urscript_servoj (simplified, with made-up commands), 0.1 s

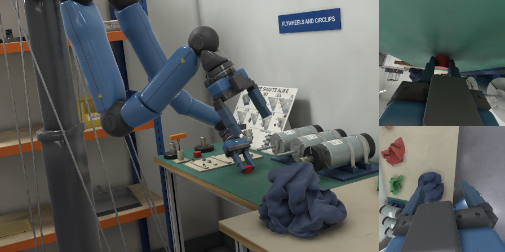R joints 12 6 125 0 -105 33, 506 -306 329, 43 -9 -90, -65 -72 -24, 94. L joints 50 16 44 44 -79 59, 427 390 22, 41 -58 -71, 82 57 1, 34. Torso joints 823. Camera 595 -1547 562, -19 97 -18, 98 17 -11
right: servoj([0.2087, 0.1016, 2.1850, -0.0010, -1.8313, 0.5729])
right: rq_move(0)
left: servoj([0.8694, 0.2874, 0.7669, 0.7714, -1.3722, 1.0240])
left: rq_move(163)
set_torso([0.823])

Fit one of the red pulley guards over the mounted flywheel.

right: servoj([0.2113, 0.1011, 2.1853, 0.0009, -1.8310, 0.5714])
left: servoj([0.8361, 0.1840, 1.0051, 0.7247, -1.3889, 1.0627])
left: rq_move(254)
